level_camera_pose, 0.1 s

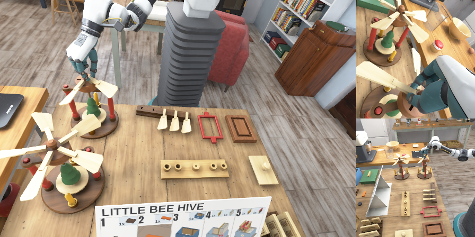R -238 448 552, 7 100 -5, -53 -1 -85, 1, tips 15 35 124, 16 57 125, 7 45 62, -10 43 55, -22 42 51. Base. Camera 714, 12 74 66, 99 -17 0
R440612388507600495447499415001t500500500i500500500m500500500r500500500l500500500 B500500500

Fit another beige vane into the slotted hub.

R440613388507600495447500415000t501512496i502488496m500499500r500499500
